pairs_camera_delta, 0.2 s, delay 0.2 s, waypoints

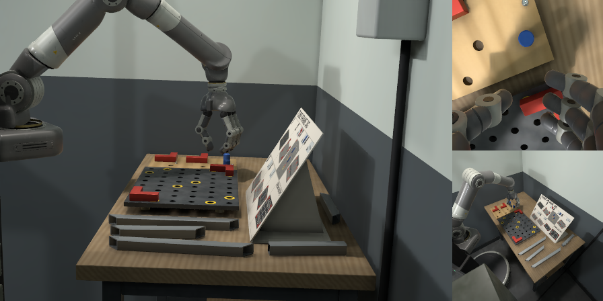R -25 -18 1973, 2 98 19, 90 6 -42, 37, tips 0 -31 176, 30 29 178, 0 29 178, -30 29 178. Base. Camera 483, 4 -98 -21

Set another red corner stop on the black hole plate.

position x=-39 y=-17 z=+71 rotation rx=-1.1 ry=+34.9 rz=+7.8 grip=-1 thumb thumb_x=+0 thumb_y=+0 thumb_z=+0 index index_x=+0 index_y=+0 index_z=+0 middle middle_x=+0 middle_y=+0 middle_z=+0 ring ring_x=+0 ring_y=+0 ring_z=+0 | base forward=+0 left=+0 turn_left=+0.0
